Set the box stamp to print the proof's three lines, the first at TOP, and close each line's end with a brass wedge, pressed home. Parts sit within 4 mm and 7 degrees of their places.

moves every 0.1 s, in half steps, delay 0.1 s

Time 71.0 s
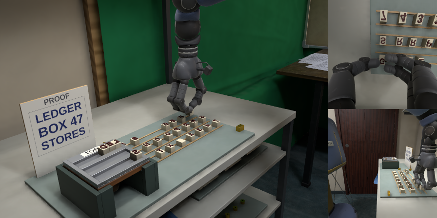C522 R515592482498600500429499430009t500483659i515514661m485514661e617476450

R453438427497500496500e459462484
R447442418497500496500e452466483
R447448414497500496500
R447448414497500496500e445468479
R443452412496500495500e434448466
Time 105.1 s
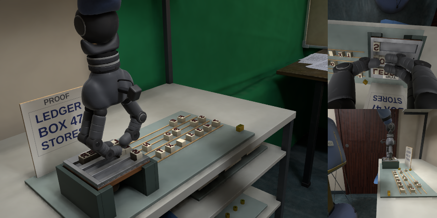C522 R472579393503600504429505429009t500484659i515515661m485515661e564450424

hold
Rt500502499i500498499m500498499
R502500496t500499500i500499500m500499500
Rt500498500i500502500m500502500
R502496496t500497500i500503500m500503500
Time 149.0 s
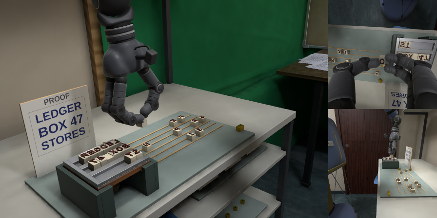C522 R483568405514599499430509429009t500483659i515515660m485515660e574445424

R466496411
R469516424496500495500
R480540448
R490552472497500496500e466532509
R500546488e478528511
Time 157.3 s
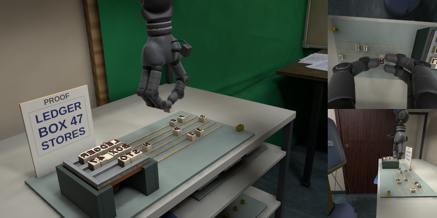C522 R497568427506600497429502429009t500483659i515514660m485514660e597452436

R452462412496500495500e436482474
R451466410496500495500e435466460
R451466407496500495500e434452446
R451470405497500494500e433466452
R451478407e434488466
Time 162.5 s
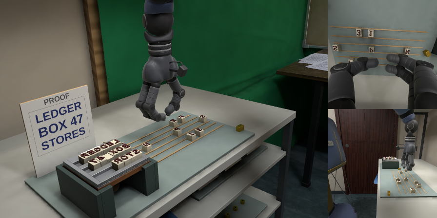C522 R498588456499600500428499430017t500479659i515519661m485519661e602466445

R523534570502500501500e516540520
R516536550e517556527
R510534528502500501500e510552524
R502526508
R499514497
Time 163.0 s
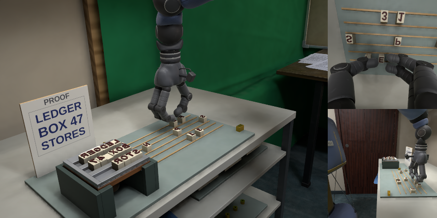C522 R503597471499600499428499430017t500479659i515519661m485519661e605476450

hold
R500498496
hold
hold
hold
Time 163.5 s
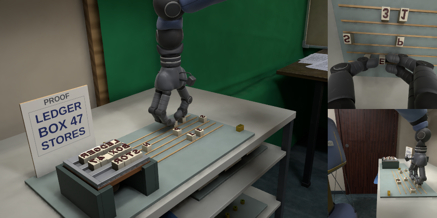C522 R503598470499600500428499430017t500480658i515519661m485519661e605476450

hold
hold
Rt500506500i500495499m500495499
R501496498i500494499m500494499
Rt500506500
Rt500504500i500495500m500495500
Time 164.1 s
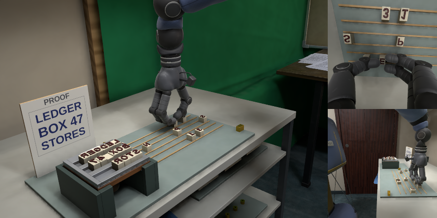C522 R503598471498600500428499430009t500484659i515515660m485515660e606476450

Rt500501498i500499499m500499499
Rt500502497i500498498m500498498
hold
Rt500504498i500497499m500497499
hold
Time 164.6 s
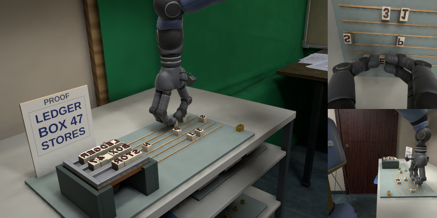C522 R503598471499600500428499430009t500483658i515515660m485515660e606476450

hold
hold
hold
R501498498
hold
hold
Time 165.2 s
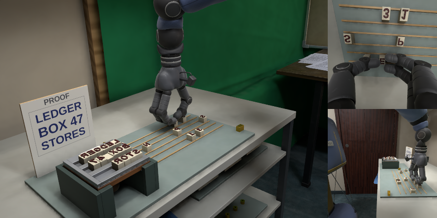C522 R503598471499600500428499430009t500484659i515515660m485515661e606476450

hold
R500482496
R499464490
R491446470
R480438448499500497500
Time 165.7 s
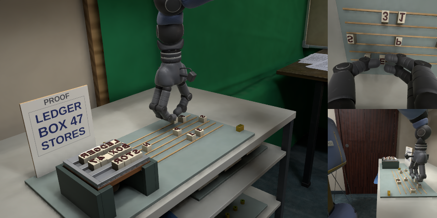C522 R502592468498600500428499430009t500484659i515515661m485515661e607473449

R473438428e471464482
R468442417497500496500e468464480
R467446411496500495500e463470480
R466448411497500494500e459474480
R466452408497498494500e453468477
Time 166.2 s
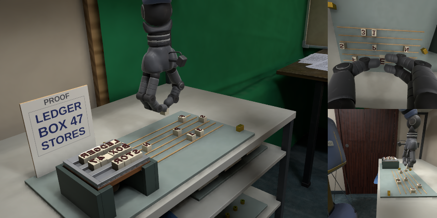C522 R495579450501600499428500430009t500484659i515515661m485515661e601465444

R466454408e450446462
R465454406496500495500e451446457
R466456404497500494500e451464464
R465460406497500494500e451478473
R464462407496500495500e449464461
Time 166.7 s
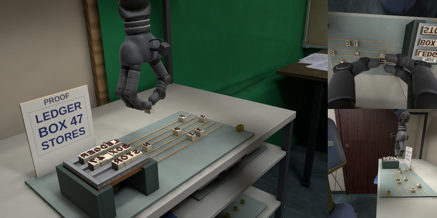C522 R485566422507600497429502430009t500484659i515515661m485515661e586451433

R465466406496500495500e448452449
R465468401496500495500e446464452
R463472400496500495500e446482466
R464478403496500495500
R462488402496500495500
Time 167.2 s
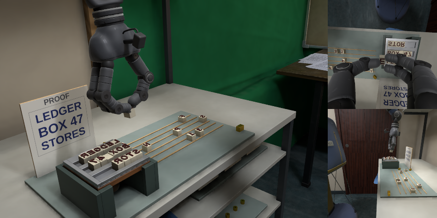C522 R476559397511599494429504430009t500484659i515515661m485515661e572442421

R464502403496500495500
R469530415497498496500e438522484
R477554433497498496500t500503499i500496498m500496498e442532493
R485564460e455542507
R493562483e472542519
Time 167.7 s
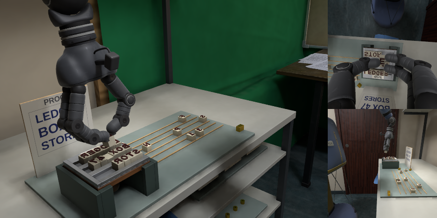C522 R469568378515598492430505429009t500483659i515514660m485514660e556448417

R500548496
R502532496
R502514496500500500500
hold
hold
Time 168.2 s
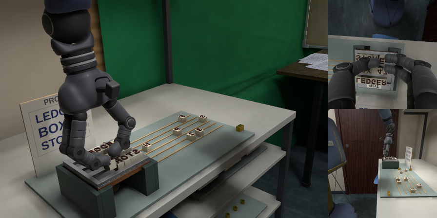C522 R469577377515598491430505429009t500483659i515514660m485514660e554453420

R500502500501502498500
R499508502500502496500
R499508502
R502504501501500498500
R503500499505500503500
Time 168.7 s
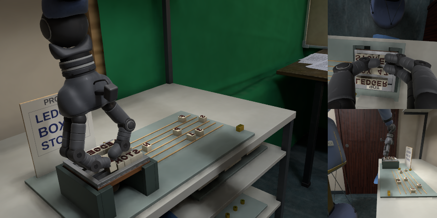C522 R469578378517598491429506429009t500483659i515514660m485514660e552454420

R504500497509500509500
R505502496516500516500
R506502497519500519500
R504500493513500514500
R500500496506500506500
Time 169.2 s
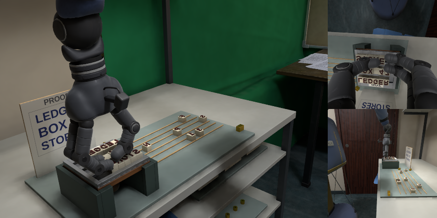C522 R470579378506600503429506430009t500483660i515514660m485514660e556451420

R499500497
hold
hold
Rt500502499i500498499m500498499
Rt500501500i500499500m500499500
Rt500499500i500501500m500501500
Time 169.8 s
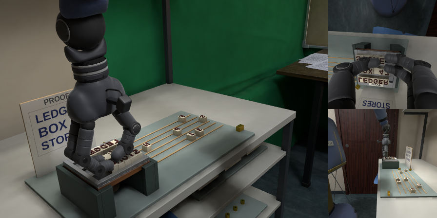C522 R470579378505600504429506430009t500483659i515514660m485514660e556451420

R502496496t500497500i500503500m500503500e504496497
R501482498t500495500i500504500m500504500
R504466502t500496500i500504500m500504500
R516462525t500499500
R530468549499500502500
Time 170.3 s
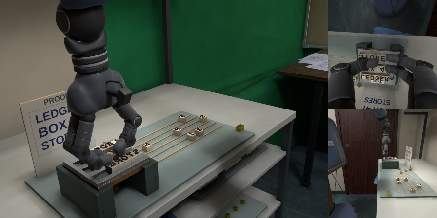C522 R472574380505600504429506430017t500479659i515518660m485518660e560448420

R543480571t500501500e569494533
R550494584t500500499e574500536
R552504588500500500500t500500499e573508538
R552508588499498502500e573514538
R552510588e574516536
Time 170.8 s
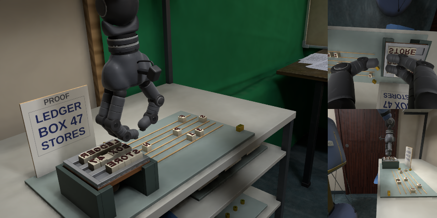C522 R484573403503600502429504430017t500480659i515519660m485519660e580448429

R552512588e570520534
R551514587500500500500e567522532
R551516587499500502500e568520530
R552518585e567522527
R553518586501500503500e562526525
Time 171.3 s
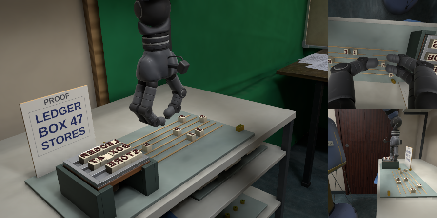C522 R497577425502600501429502429017t500480659i515519660m485519660e596452436

R553518586e561526522
R551518587e559524521
R552522585502500501500e553526520
R552524585502500501500e557546529
R552524585e559562534
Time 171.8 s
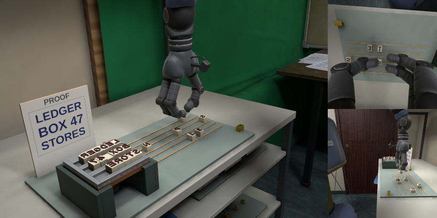C522 R511583449500600501429500429017t500480659i515519660m485519660e612458441

R550526584499500502500e552554526
R549528581e541536516
R546530575e532530513
R536532563e523530512
R526536544502498501500e518542517
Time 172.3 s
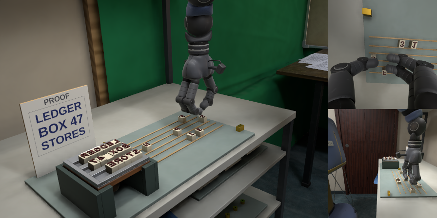C522 R525592473499600500429499429017t500480659i515519660m485519660e627471448

R514534521e515548519
R503526506e507542517
R499512497e497524510
Re500512504
hold
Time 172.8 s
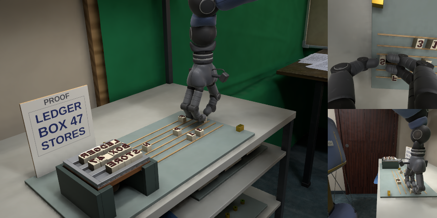C522 R527599476498600500430499429017t500480659i515519660m485519660e629478451

hold
R501498498500502500500t500504500i500495500m500495500
R500496500t500505500
R498496499i500495500m500495500
Rt500504500i500494500m500494500
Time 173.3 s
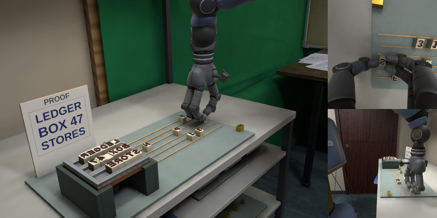C522 R527598476498600500429499429009t500483659i515515661m485515661e629478451

Rt500499499i500499499m500499499
Rt500501498i500498498m500498498
Rt500502497
Rt500504499i500497499m500497499
Rt500504499
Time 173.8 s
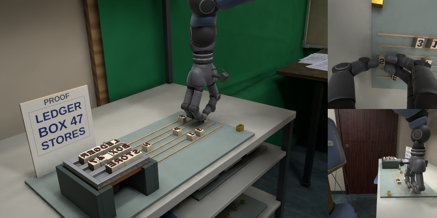C522 R527599476498600500429499429009t500483658i515514660m485514660e629478451

hold
R499494497
R500480496i500497498m500497498
R497464489
R483450468
R466442445499500497500e472468489
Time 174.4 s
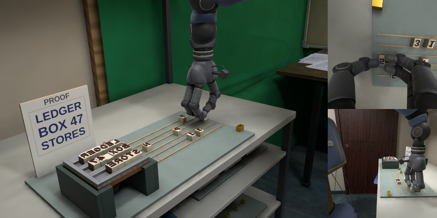C522 R526594475498600500429499429009t500483659i515514661m485514661e629476450

R455440428e455462487
R449444418498500495500
R448450415497500496500
R449454413497500496500
R448456412496500495500e438452475
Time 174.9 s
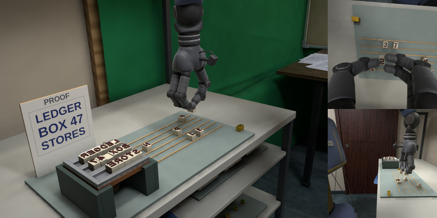C522 R515581457501600500429500429009t500483659i515514660m485514660e620467446

R447456410496500495500e432436463
R445456409496500495500e432450465
R447460410496500495500e436472476
R446464411496500495500e435478478
R444464410497500496500e431462464
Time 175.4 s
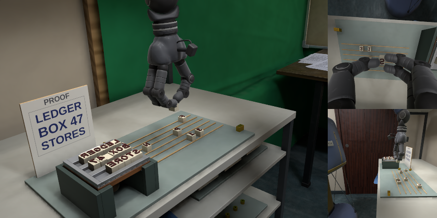C522 R501570433505600497429502429009t500483659i515514660m485514660e602455438

R445466409497500496500e428452452
R444466406496500495500e431462455
R444470406496500495500e430480466
R445474409497500496500e429490471
R446478407497500496500e428494470
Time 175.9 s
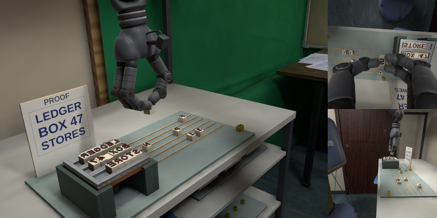C522 R487562409510599495429503429009t500483659i515514660m485514660e584444427

R444482406496500495500e427498467
R443490405e424502468
R444504406497500496500e423510470
R451528414497500496500e425524479
R458552431
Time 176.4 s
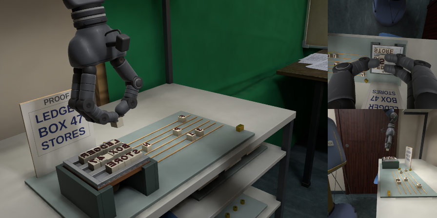C522 R472559384514599493430505429009t500483659i515514660m485514660e563443417

R475564459498500499500
R492564482
R499550493
R500532496
R500516496
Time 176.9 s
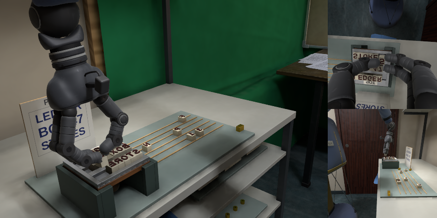C522 R466575375516598492430505429009t500483659i515514660m485514660e551454418

hold
hold
hold
R500502500502500496500e486496488
R500504500504500493500
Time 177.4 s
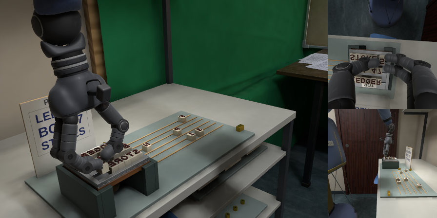C522 R466577375515598492430505429009t500483659i515514660m485514660e550454419

R499504497503498495500
R501504498
R503502499505500503500
R503500499509500509500
R505502496515500515500
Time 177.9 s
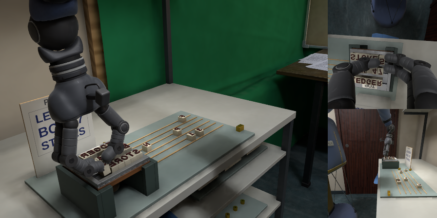C522 R466578375517598495430509429009t500483659i515514660m485514660e548453416

R507504495519500519500
R506502494513500514500
R502500496506500506500
hold
hold
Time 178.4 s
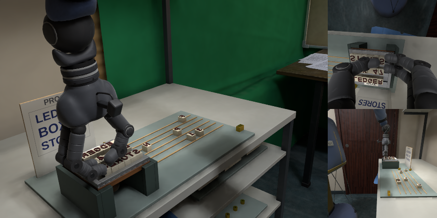C522 R467579375506600505429508430009t500483659i515514660m485514660e551451417

hold
R500498496t500504497i500498499m500498499
Rt500502499i500499500m500499500
Rt500499500i500501500m500501500
R501496498t500498500i500502500m500502500
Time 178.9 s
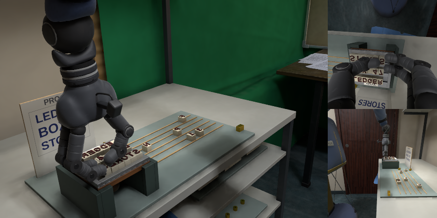C522 R467579375506600505429508430009t500483659i515514661m485514661e551451417

R503486504t500496500i500503500m500503500
R501474514t500494500i500507500m500507500
R500470541e527486505
R503472565e534488512
R505478571e534494516
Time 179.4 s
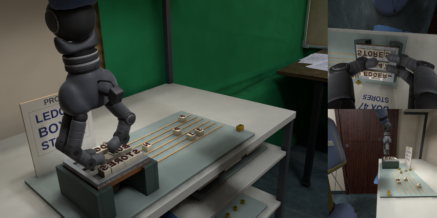C522 R467575381506600505429508430021t500477659i515520660m485520660e555448417

R503484561500496500500e528498515
R501490544500484500500e520496509
R501492528499470502500e517492502
R501494519501464503500e513492500
R500494516501464503500
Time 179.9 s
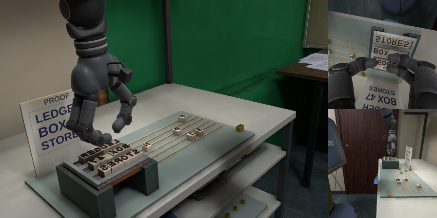C522 R468572395504600505443507418023t500477659i515521660m485521661e563446420

R500496516500464500500
R501498514500462500500
R500498513499462502500
R500496512499464502500e513492500
R500494512499464502500
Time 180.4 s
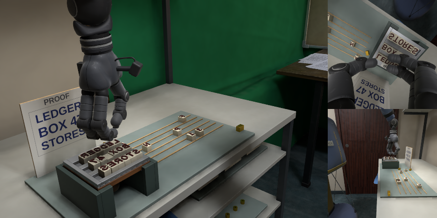C522 R468571400501600506474506404023t500477659i515521660m485521661e566444420

R501496510498462499500
R501498510498464499500
R499498511499464502500
R499498511499464502500e509494500
R501498510498462499500
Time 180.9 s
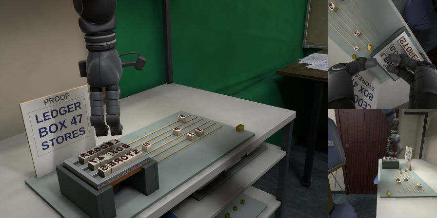C522 R468571403499600505505505400023t500477659i515521660m485521661e569442420

R501496510498464499500
R499498511499464502500
R500500512499464502500
R500500512500464500500
R500498509500464500500e501494494
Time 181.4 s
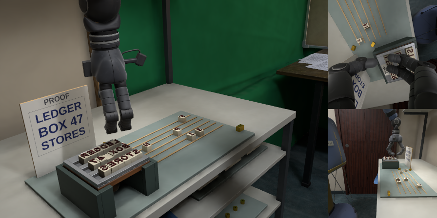C522 R468572407498600503541504409023t500477659i515521660m485521661e571441419

R500498509498462499500e501494494
R501498510498462499500e500496496
R500498512500464500500
R500500512500464500500
R499502511498464499500
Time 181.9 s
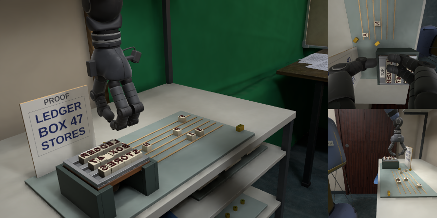C522 R469572410497600501567503426023t500477659i515521660m485521661e572438418

R499502511498464499500e499512511
R501504510500464500500e500522521
R502504513501464498500e500518516
R500504512501464498500
R499506511500464500500e496516511
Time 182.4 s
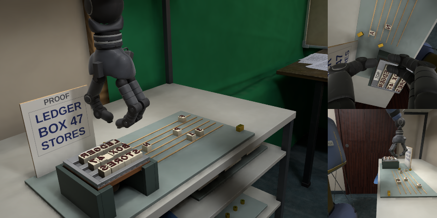C522 R469573415498600500590502456023t500477659i515521660m485521661e572441420

R500510512500466500500e498528524
R501518514499470497500e495528522
R501526514501476498500e489522512
R500542509e485528515
R500560504500496500500
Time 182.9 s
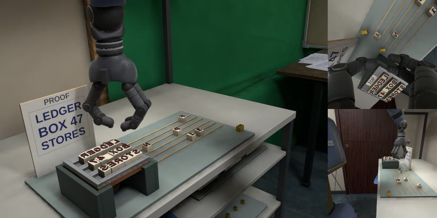C522 R469580418499600500598501478023t500477659i515521660m485521661e571446424

R500568500e485564540
R500562496e489568542
R501548494
R500530491
R499514493
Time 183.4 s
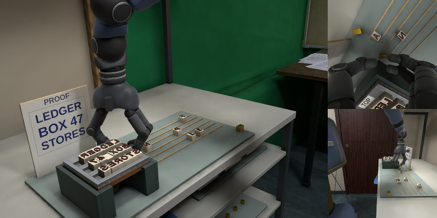C522 R469595418499600499598501479023t500477659i515521660m485521661e567458431

R500502496
hold
hold
R500490500
R499486502500498500500
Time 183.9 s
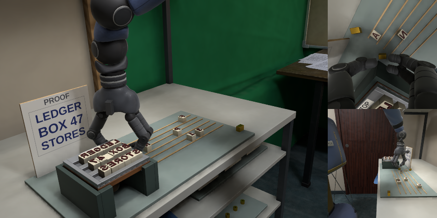C522 R469595418499600499598501479023t500477659i515521660m485521661e567459431

R501492507500490500500
R501504510500480500500
R500512512502472501500
R500514509502472501500e495516509
R500516504500482500500e497530519
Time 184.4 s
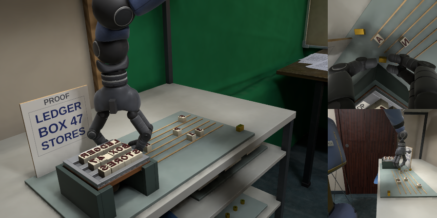C522 R469597421499600500600501497023t500477659i515521660m485521661e567459431

R502518501e497536521
R501512498e497528514
hold
hold
hold
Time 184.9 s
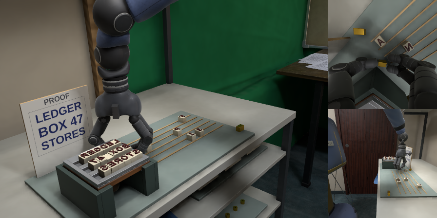C522 R469600422499600499600501499023t500477659i515521660m485521661e568463434

R499498497t500506500i500495500m500495500
Rt500507500
R499498497i500494500m500494500
Rt500500499i500499499m500499499
Rt500501498i500499499m500497498
